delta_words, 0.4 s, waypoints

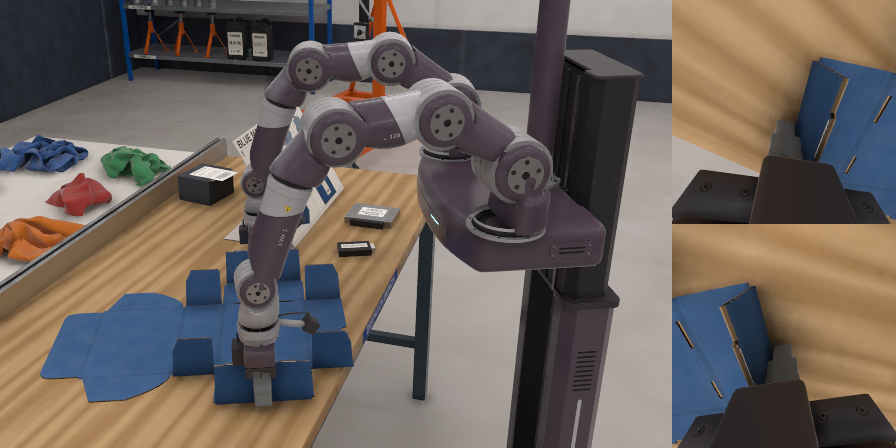R -171 801 1528, 1 100 0, -9 0 100, 0. L -129 800 1062, 1 100 0, -9 0 100, 0. Base. Camera 821, 0 41 91, 100 1 0

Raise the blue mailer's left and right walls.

R down 10 near 1 tipaway 0 L down 11 tipaway 0 B500500500
